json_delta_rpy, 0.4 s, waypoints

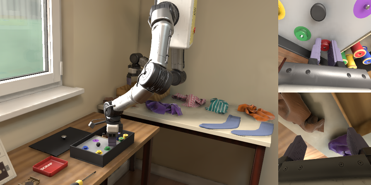R 291 -312 198, 0 0 -100, -62 -78 -1, 94. L 216 373 52, 0 0 -100, 31 -95 0, 19. Base. Camera -171 1535 638, 22 -94 -26, -97 -24 6

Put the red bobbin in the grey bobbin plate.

{"right": {"position": {"x": 0.5, "y": 0.1, "z": 0.6}}, "left": {"position": {"x": 0.5, "y": -0.6, "z": -0.1}, "rotation": {"roll": 0.0, "pitch": -0.1, "yaw": 0.0}, "grip": 0.38}, "base": {"forward": 0.1, "left": 0.0, "turn_left": 0.0}}
